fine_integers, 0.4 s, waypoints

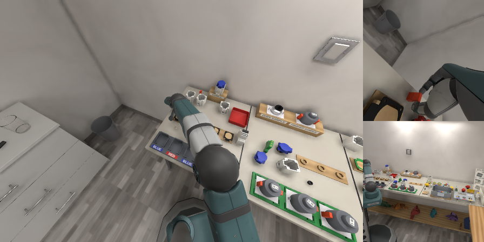R 41 768 37, 38 25 -89, -55 84 0, 11, tips 15 28 124, 16 64 126, 7 43 74. Base. Head 76 55. Camera -43 243 633, 14 56 -82, 97 -24 0
4057,76849,3652,-7686,25728,1824,1121,1539,2752,12439,1560,6416,12600,651,4330,7417,0,0,0,13279,9591

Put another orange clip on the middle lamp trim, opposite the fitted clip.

4064,76820,3716,-7547,25884,1799,444,1532,2933,12438,1601,5828,12517,642,4346,7381,3,0,8,13179,9573
